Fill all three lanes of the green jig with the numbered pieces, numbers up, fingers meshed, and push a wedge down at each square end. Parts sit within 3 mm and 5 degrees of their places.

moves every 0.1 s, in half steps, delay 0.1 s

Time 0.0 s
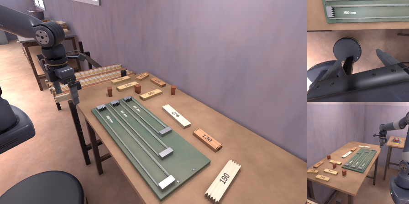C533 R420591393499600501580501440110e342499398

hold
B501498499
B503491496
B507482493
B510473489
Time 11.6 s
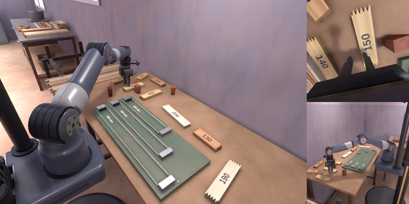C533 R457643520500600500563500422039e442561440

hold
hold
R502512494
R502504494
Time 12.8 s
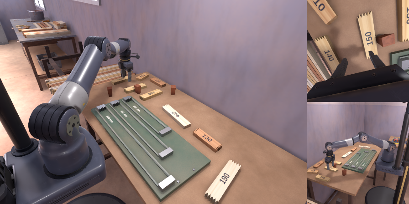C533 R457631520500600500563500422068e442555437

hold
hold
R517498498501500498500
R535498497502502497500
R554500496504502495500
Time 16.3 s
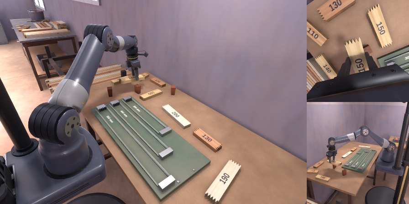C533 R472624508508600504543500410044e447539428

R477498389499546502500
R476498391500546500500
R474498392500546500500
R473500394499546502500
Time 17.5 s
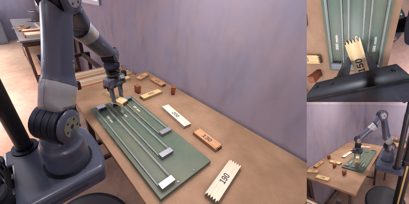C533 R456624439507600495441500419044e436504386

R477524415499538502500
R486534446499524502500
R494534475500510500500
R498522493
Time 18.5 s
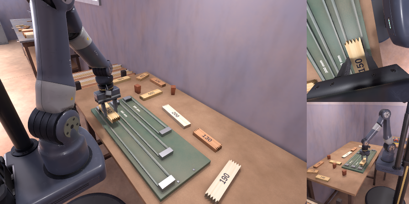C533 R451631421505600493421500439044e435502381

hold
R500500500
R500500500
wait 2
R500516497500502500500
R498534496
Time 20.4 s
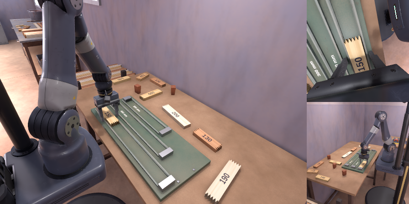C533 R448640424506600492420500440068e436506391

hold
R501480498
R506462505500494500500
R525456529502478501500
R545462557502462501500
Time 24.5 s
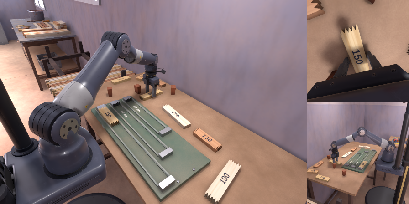C533 R498645494500600500564500423057e464547427

R500498497503500500460
R500496497500502500460
R501496498500500500490
R500498497500500500490
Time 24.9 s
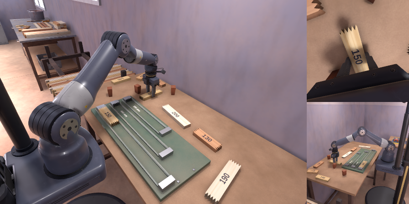C533 R498645494500600500563500423044e464547426

R500498497500500500490
hold
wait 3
R500478497
R498458493500502500500
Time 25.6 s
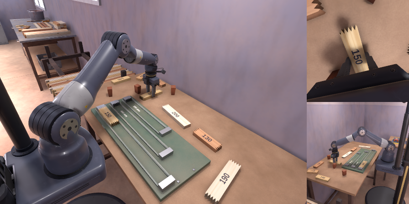C533 R499645494500600500564500423044e464547426

R493440477500510500500
R487430455500520500500
R480440431500532500500
R473456414500540500500
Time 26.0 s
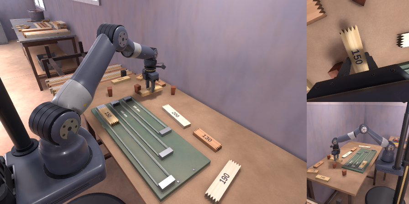C533 R497634489500600500558500418044e462537421

R470474404500544500500
R468486400500546500500
R467494399500548503500
R468498397500548503500
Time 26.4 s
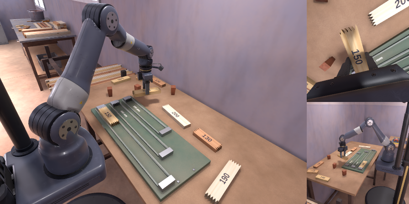C533 R491627469501600501527500404044e456521407

R468498397500548500500
R470498398500548500500
R468498397499548502500
R467500399499548502500
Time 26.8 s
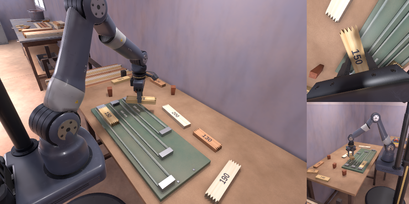C533 R484627446500600501490501401044e451510393

R467500399500548500500
R468500397500548500500
R468500397499548502500
R470502398499548502500
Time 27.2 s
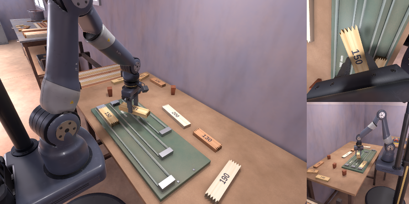C533 R477627424500600501454501411044e445503379

R470506401500546500500
R471510410500542500500
R478516433500532500500
R487518457497520500500
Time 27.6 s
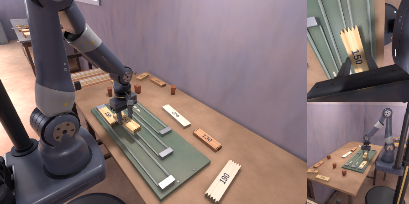C533 R470629403500600501426501433044e439499367

R495512481497508500500
R499502494500502500500
hold
hold
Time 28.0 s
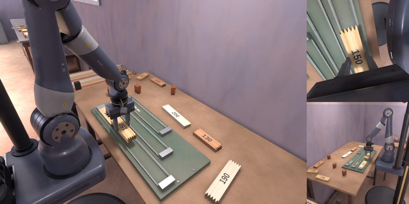C533 R468631397500600500420500440044e439499366

R500500500
hold
R500506500
R502518501
R500530503
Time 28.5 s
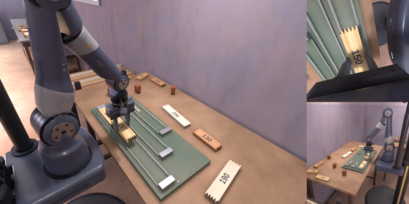C533 R468632397500600500420500440044e439499367

R500536503
R498532503
R494520508
R491510511
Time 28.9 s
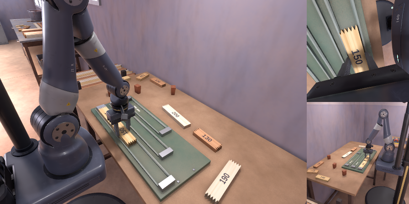C533 R468639398500600500420500440044e446502374

R490504513
R490502513502500501500
R494502508
R495502506502500501524
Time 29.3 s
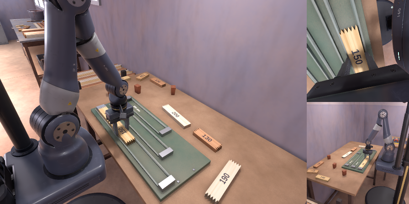C533 R467640400500600499420500440044e446503377

hold
hold
hold
hold
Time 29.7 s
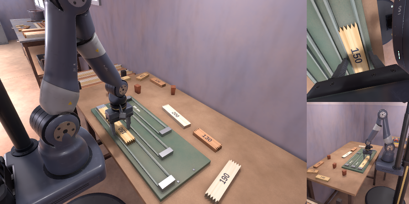C533 R466640401500600500420500440068e446503377

hold
hold
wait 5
R501482498
R510464497
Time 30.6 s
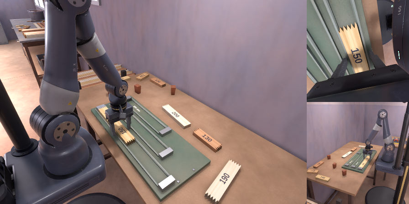C533 R466640401500600500420499440068e446503377

R542456494
R576462493
R596474493500502500500
R603486491
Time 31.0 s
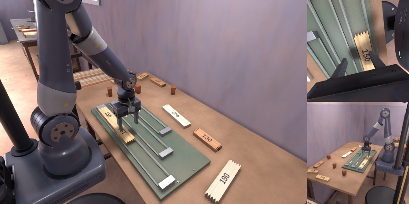C533 R478631400499600500420500440068e444501370

R607494489
R609498490
R610500491498502499500
R611500490
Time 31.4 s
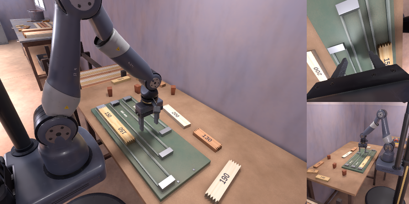C533 R501630399499600501420500440068e455504372

R609500490
R607500492
R607500492500502497500
R609500490
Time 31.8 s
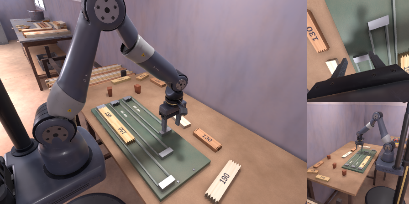C533 R525630397499600500419500441068e469510373

R606500490
R606500490
R604500492498502499500
R597498492
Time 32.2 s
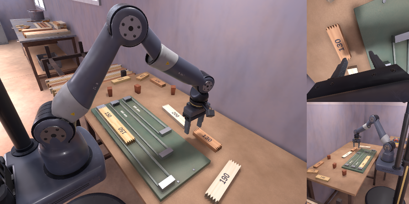C533 R550630396499600500419500442068e483520374

R574498492
R549498495501500498500
R524498498
hold
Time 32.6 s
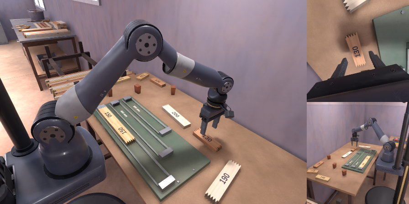C533 R565630395500600500418500442068e493529374

hold
hold
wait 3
R496498499
hold
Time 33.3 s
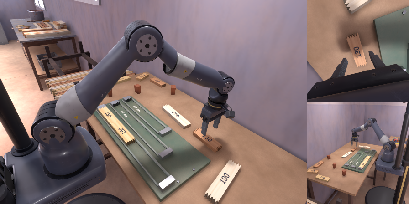C533 R565630395500600500418500442068e494530374

hold
hold
R500514503
R501534506
R500550507
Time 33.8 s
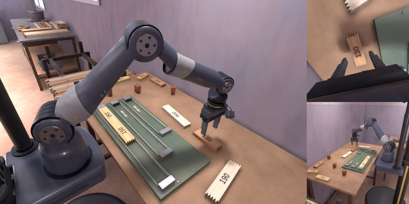C533 R565632395500600500418500442068e494530374

R499556504500500500489
R499546502
R498530499
R498514499
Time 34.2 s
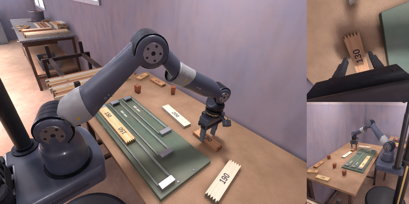C533 R565643396500600500418500442059e498536376

R498502499
hold
R498498499500500500460
R498498499500500500460
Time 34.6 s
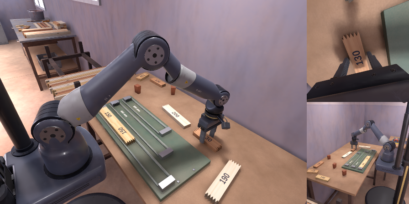C533 R565645396500600500418500442057e499537376

R498500499500500500460
R498500499500500500490
R498500499500500500490
R498500499500500500490
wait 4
R498482499
R494460501
